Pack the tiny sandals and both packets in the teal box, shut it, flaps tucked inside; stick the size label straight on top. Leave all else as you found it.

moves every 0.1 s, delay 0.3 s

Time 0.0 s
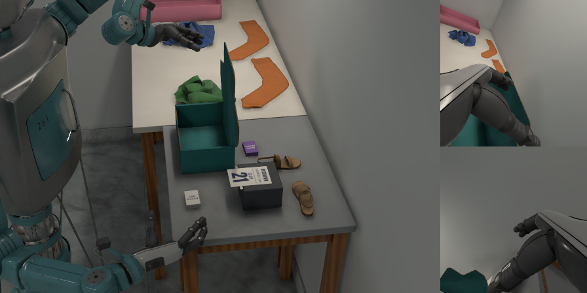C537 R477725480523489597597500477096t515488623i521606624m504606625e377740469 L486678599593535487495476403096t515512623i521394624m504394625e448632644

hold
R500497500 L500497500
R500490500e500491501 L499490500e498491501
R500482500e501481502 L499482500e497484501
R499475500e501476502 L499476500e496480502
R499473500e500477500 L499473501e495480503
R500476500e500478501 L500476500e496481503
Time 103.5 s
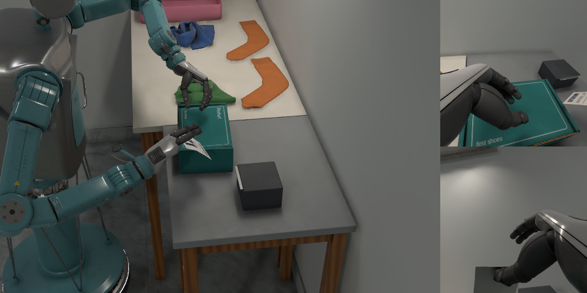C537 R479730566560517578559425471064t515507624i521585625m504586625e378737496 L483740627500570428402486486048t515485625i523422627m504421626e430693724

L504489545498500493500
Rt500501500 L503491534499500495500
L502494524500500497500
L502496513500500498500
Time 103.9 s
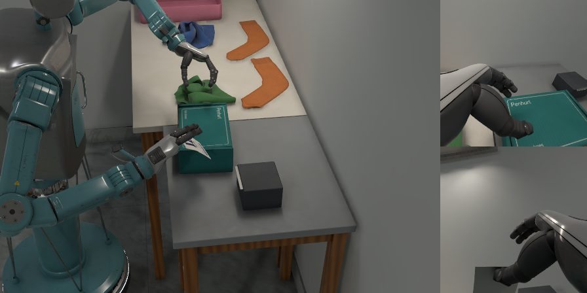C537 R479730566560517578559425471064t516507624i521585625m504586625e378737496 L485734648508568427401497486063t515492624i522414625m504415625e415691739

hold
hold
hold
R505495506500501502500i500495500m500495500 L506507489500500504500t501494500i500505500m500505500
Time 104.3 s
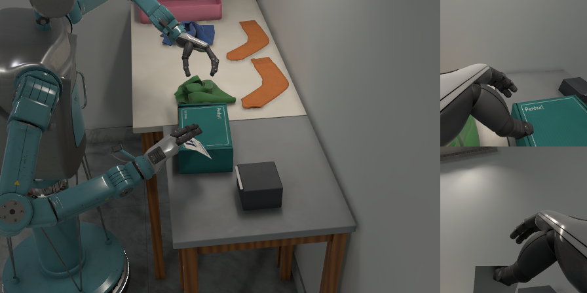C537 R479730566560517578559425471063t515508624i521585625m504586625e378737496 L486732654510567427401500486063t515492624i522414625m504415625e410690742

R510491511499502503500e501530521 L512513479501500509500
R511487516i500495500m500495500e511520514 L517518473502500511500t500494500i500505500m500505500e533492473
R509487521499501502500i500495500m500495500e526496495 L519519471502499512500t500495500i500505500m500505500
R507490523498502503500i500495500m500495500e535481485 L518517471502499512500t500496500i500505500m500505500
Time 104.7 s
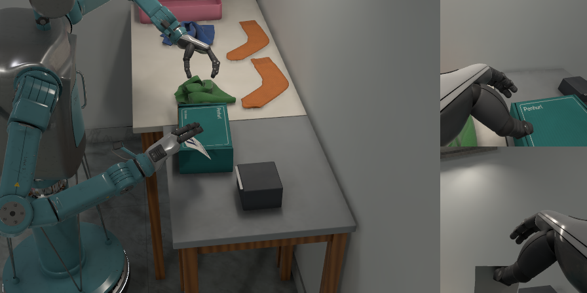C537 R481728568561519577561426470059t515508624i521582625m504582625e378743500 L488735650506568427401494486056t515489624i522418625m504418625e416690738

R505498525498503502500i500495500m500495500e533487491 L514514476502499510500t500496500i500505500m500505500
R502501528498503500500t500499500i500495500m500495500e526503504 L510509484501500506500t500496500i500505500m500505500
R499502530499503498500i500495500m500495500e520515514 L504505493t500496500i500505500m500505500
R499503530499502498500i500495500m500495500e517520519 Lt500496500i500505500m500505500
